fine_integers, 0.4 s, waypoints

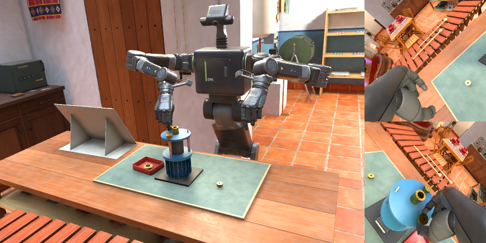R 536 -42 1071, 0 -1 -100, 94 34 -1, 11, tips 15 29 125, 15 66 126, 6 43 74, -10 40 66, -22 39 60. L 533 311 1114, 0 0 -100, -99 15 0, 21, tips 15 -22 124, 15 -72 125, 7 -43 74, -10 -40 66, -21 -39 59. Base. Camera 1573 611 1519, -82 -47 -33, -47 88 -7
53639,-4165,107125,18073,25685,-128,1085,1530,2891,12462,1535,6603,12561,607,4348,7421,-993,3997,6590,-2169,3919,5982,53311,31110,111396,-20403,23835,-11,2112,1465,-2156,12449,1505,-7189,12540,662,-4346,7358,-980,-3996,6598,-2136,-3942,5944,0,0,0

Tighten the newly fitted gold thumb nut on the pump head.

53876,-4147,107130,16288,26844,14,0,1515,3716,12197,1637,5782,12327,607,4353,7128,-994,4001,6309,-2069,3922,5691,53329,31208,111392,-20412,23832,-16,2097,1406,-2132,12475,1505,-7180,12551,658,-4343,7363,-984,-3988,6590,-2093,-3945,5928,-2,-2,-1
